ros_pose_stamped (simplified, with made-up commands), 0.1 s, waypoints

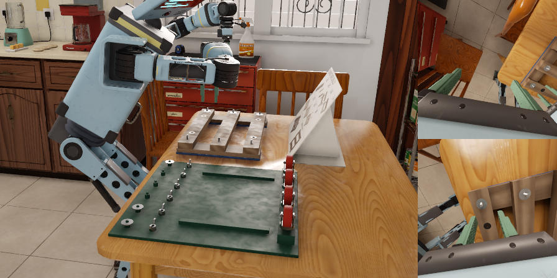R 362 72 867, 0 0 -100, 98 -20 0, 46. L 448 378 1019, 1 0 -100, 0 -100 0, 110. Base. Camera 311 -1791 1338, 3 94 -33, 100 -2 2
right_pose: {position: {x: 0.3623, y: 0.0717, z: 0.8670}, orientation: {x: -0.775, y: -0.631, z: -0.001, w: 0.000}}
right_gripper: {position: 0.0461}
left_pose: {position: {x: 0.4484, y: 0.3777, z: 1.0194}, orientation: {x: -1.000, y: 0.000, z: -0.003, w: 0.001}}
left_gripper: {position: 0.1100}
base: {forward: 0.0000, left: 0.0000, turn_left: 0.000}

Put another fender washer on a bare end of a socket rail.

right_pose: {position: {x: 0.3759, y: 0.0183, z: 0.8761}, orientation: {x: -0.777, y: -0.629, z: -0.003, w: 0.000}}
left_pose: {position: {x: 0.4486, y: 0.3765, z: 1.0194}, orientation: {x: -1.000, y: 0.000, z: 0.000, w: 0.000}}
base: {forward: 0.0000, left: 0.0001, turn_left: 0.000}
